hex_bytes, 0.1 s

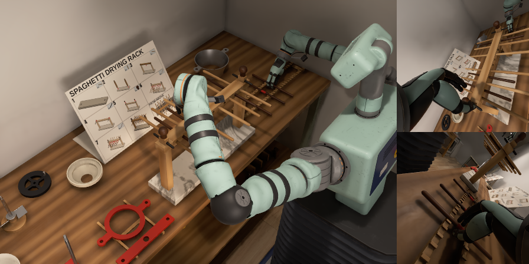R 334 1225 1478, -7 99 -8, -67 -11 -73, 17, tips 13 25 104, 18 54 105, 4 55 105. L -34 864 902, 0 100 0, 33 0 -94, 35, tips 12 -16 105, 18 -63 105, 4 -63 105. Base. Camera 1250, 0 72 70, 100 -1 0

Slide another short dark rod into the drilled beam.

800800800800800800DA27FD82C7F88007DA8008007D980080080080080080080092C800800800800800800800800800800800800
